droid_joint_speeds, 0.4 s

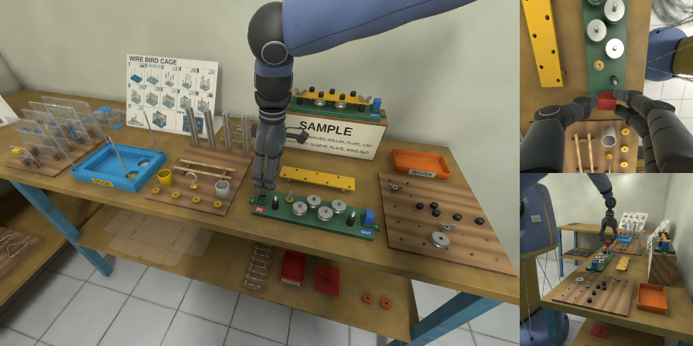R joints 123 3 -109 111 -63 25 17, 584 171 106, -1 -1 -100, -100 -1 1, 23, tips 0 -24 176, 15 21 178, -15 23 178. Torso joints 581. Camera 134 29 544, 70 27 -67, 36 -93 0

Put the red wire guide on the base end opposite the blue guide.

[-0.12, -0.11, -0.06, -0.03, 0.06, -0.14, -0.09, 0.94, 0.000, 0.000, 0.000, 0.000, 0.000, 0.000, 0.000, 0.000, 0.000, 0.002]
